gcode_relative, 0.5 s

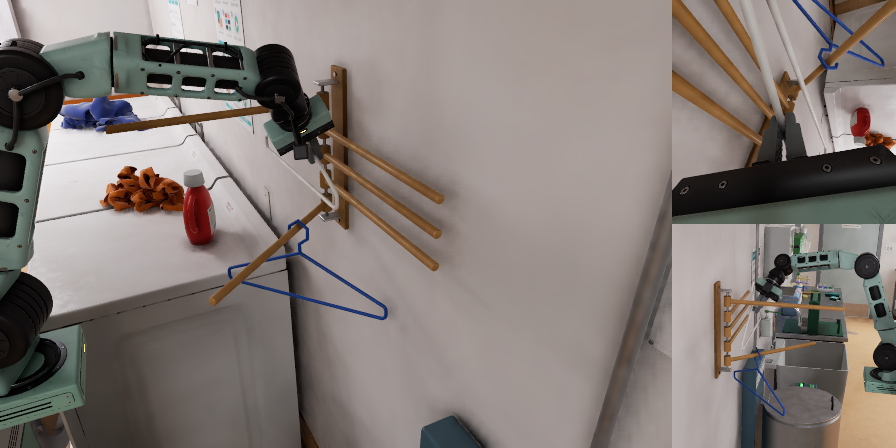R 779 -57 1497, 43 47 -77, -90 15 -41, 6. Camera 464 -932 1815, 34 83 -45, 92 -39 -2

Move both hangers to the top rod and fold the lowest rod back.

G91 G1 X-1.5 Y41.0 Z-29.5 A0.0 B0.0 C0.0 S0.4
